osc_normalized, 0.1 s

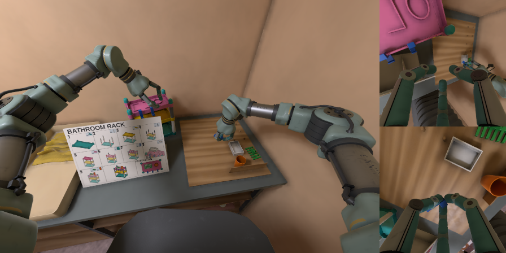R 598 -156 132, 17 0 -99, -98 -7 -17, 7, tips 0 -9 147, 10 6 146, -12 8 146. L 638 176 325, 21 -48 -85, 60 -62 50, 30, tips 0 23 147, 20 -12 147, -20 -12 147. Base. Head 2 43. Camera 110 3 671, 73 2 -69, 3 -100 0

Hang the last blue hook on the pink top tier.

[-0.045, 0.083, 0.116, 0.047, -0.073, 0.013, 1.00, 0.000, 0.010, -0.009, -0.007, -0.006, -0.007, 0.012, -0.007, -0.007, -0.083, -0.077, 0.018, -0.099, 0.000, 0.057, 0.58, 0.000, 0.000, 0.000, 0.000, 0.000, 0.000, 0.000, 0.000, 0.000, 0.000, 0.000, 0.000, 0.000, 0.000]
